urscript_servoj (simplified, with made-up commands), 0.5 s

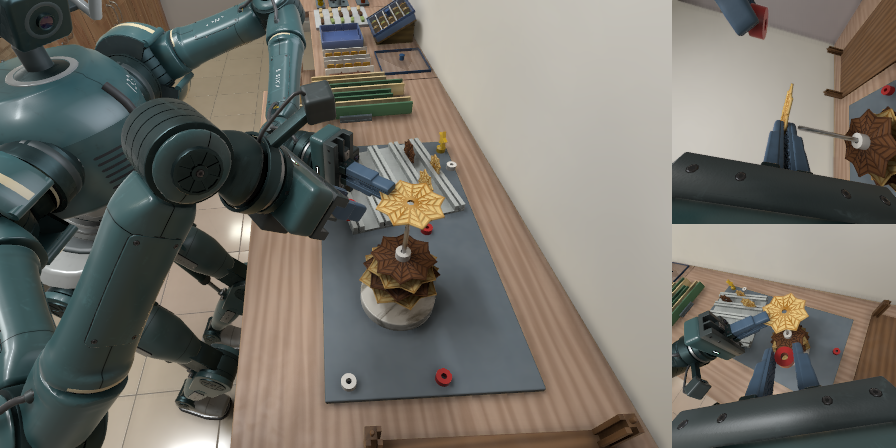R joints 78 46 -35 101 -95 91 3, 526 -192 334, 51 51 -69, 71 -70 1, 24. L joints 111 13 -116 104 -2 -56 30, 570 -96 274, 86 -51 0, -1 0 -100, 4. Torso joints 338. Base. Camera 568 -501 635, -12 67 -73, 99 13 -4
right: servoj([1.3533, 0.8008, -0.6103, 1.7583, -1.6522, 1.5817, 0.0483])
right: rq_move(200)
left: servoj([1.9288, 0.2305, -2.0203, 1.8196, -0.0283, -0.9760, 0.5189])
left: rq_move(247)
set_torso([0.338])
set_base([0.000, 0.000, 0.0000])

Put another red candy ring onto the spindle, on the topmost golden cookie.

right: rq_move(209)
left: servoj([1.9032, 0.2498, -2.0298, 1.8269, -0.0665, -0.9776, 0.5284])
left: rq_move(240)
set_base([0.000, 0.000, 0.0001])
